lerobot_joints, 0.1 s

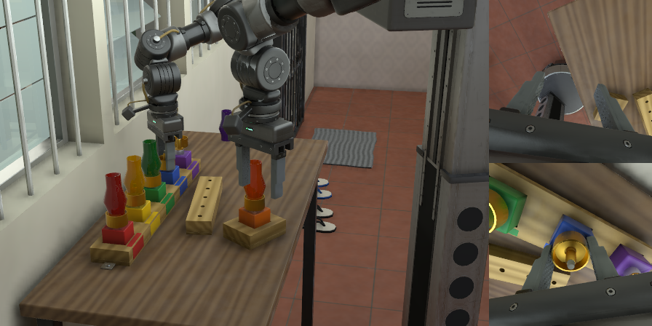R joints 51 8 -54 46 -77 -46 89, 562 -142 883, 0 0 -100, 35 -94 0, 44. L joints 88 55 -115 118 -67 -13 7, 408 369 1031, 0 0 -100, 60 -80 0, 67. Torso joints 945. Base. Camera 579 1465 1511, -12 -92 -37, -99 13 -1
{"right_j1.pos": 50.6, "right_j2.pos": 7.8, "right_j3.pos": -54.1, "right_j4.pos": 46.1, "right_j5.pos": -76.8, "right_j6.pos": -46.0, "right_j7.pos": 89.3, "right_grip.pos": 40, "left_j1.pos": 88.2, "left_j2.pos": 55.4, "left_j3.pos": -114.6, "left_j4.pos": 117.5, "left_j5.pos": -67.2, "left_j6.pos": -12.6, "left_j7.pos": 6.7, "left_grip.pos": 61, "t1.pos": 945.2, "forward.pos": 0.0, "left.pos": 0.0, "turn_left.pos": 0.0}

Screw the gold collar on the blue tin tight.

{"right_j1.pos": 50.0, "right_j2.pos": 7.5, "right_j3.pos": -52.0, "right_j4.pos": 45.7, "right_j5.pos": -76.8, "right_j6.pos": -47.7, "right_j7.pos": 96.0, "right_grip.pos": 30, "left_j1.pos": 88.2, "left_j2.pos": 55.4, "left_j3.pos": -114.6, "left_j4.pos": 117.4, "left_j5.pos": -67.2, "left_j6.pos": -12.5, "left_j7.pos": 6.6, "left_grip.pos": 61, "t1.pos": 945.2, "forward.pos": 0.0, "left.pos": 0.0, "turn_left.pos": 0.0}
